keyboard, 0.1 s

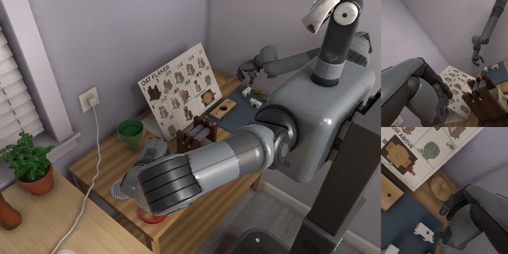R 278 980 1349, 13 98 16, -76 0 65, 34, tips 17 21 124, 26 72 125, 6 72 125, -13 41 66. L -82 830 739, 17 77 62, -19 64 -74, 0, tips 23 -44 80, 24 -48 124, 6 -44 75, -13 -40 67. Base. Camera 1090, 0 69 72, 100 0 0

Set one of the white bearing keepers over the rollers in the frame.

R> d1 f11 w1
